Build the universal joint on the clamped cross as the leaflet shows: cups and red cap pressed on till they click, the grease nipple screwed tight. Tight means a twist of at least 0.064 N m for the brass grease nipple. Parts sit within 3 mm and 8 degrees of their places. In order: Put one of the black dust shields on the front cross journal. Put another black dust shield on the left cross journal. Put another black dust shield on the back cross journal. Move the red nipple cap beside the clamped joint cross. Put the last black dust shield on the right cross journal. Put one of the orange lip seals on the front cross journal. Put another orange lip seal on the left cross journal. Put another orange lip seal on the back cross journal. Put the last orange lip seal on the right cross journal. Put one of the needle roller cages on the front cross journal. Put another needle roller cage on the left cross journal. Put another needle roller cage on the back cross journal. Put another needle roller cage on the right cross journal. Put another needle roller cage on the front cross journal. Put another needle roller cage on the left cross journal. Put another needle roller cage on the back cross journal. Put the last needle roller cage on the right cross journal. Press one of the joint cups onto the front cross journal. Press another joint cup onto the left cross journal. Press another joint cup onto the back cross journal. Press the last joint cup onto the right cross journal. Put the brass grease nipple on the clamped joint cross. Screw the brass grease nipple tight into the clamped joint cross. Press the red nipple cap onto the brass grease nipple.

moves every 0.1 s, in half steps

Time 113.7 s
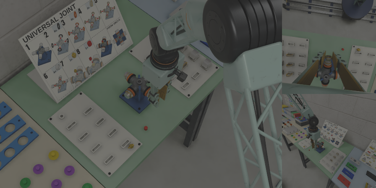C559 R527812433500600500432500427031e551633366

hold
hold
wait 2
R497500503
R494498506
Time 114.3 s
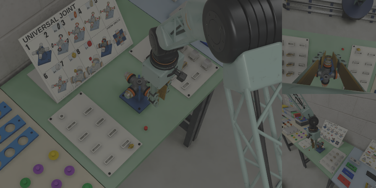C559 R527812433500600500432500427031e551633366

R490498507
R488500508
R490502507
R492500509
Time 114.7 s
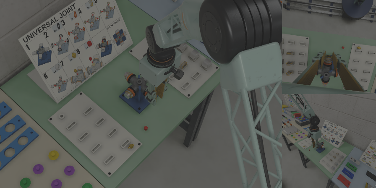C559 R525812434501600500432500427031e549634366

R492500507
R495500504
hold
R500500500
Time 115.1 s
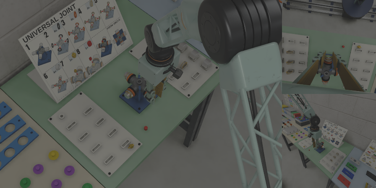C559 R524812435500600500432500427031e549635367

hold
hold
R500500500500500500514
R500500500500500500513
hold
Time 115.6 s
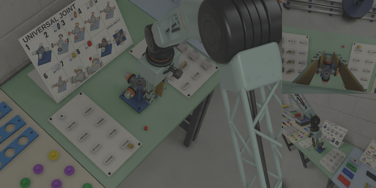C559 R524812435500600500432500427044e549635367

hold
hold
hold
R501478504
R507458510
